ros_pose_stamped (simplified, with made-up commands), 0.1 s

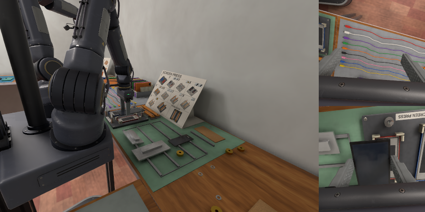R 347 45 90, 0 0 -100, 18 98 0, 66. L 321 482 364, 0 0 -100, 0 100 0, 110. Base. Camera -60 -624 408, 66 66 -35, 72 -69 4
right_pose: {position: {x: 0.3466, y: 0.0448, z: 0.0897}, orientation: {x: 0.092, y: 0.996, z: -0.002, w: 0.001}}
right_gripper: {position: 0.0664}
left_pose: {position: {x: 0.3205, y: 0.4820, z: 0.3645}, orientation: {x: 0.000, y: -1.000, z: 0.000, w: 0.001}}
left_gripper: {position: 0.1100}
base: {forward: 0.0000, left: 0.0000, turn_left: 0.000}

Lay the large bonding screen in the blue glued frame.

right_pose: {position: {x: 0.3502, y: 0.1028, z: 0.0953}, orientation: {x: 0.091, y: 0.996, z: 0.000, w: 0.001}}
right_gripper: {position: 0.0606}
left_pose: {position: {x: 0.3205, y: 0.4820, z: 0.3644}, orientation: {x: 0.000, y: -1.000, z: 0.000, w: 0.000}}
